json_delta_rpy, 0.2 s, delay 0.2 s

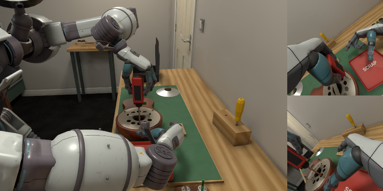R 673 -245 149, -40 85 -34, 90 43 0, 80, tips 22 -10 153, 22 126 154, 9 54 93. L 606 -136 255, -1 0 -100, -100 8 1, 36, tips 21 -27 153, 29 -83 155, 5 -84 155. Base. Camera 641 -881 585, -2 90 -43, 100 1 -2

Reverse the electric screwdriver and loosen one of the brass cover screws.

{"left": {"position": {"x": -0.2, "y": -0.4, "z": -1.4}, "rotation": {"roll": -0.3, "pitch": -0.3, "yaw": -1.5}, "grip": 0.18}}
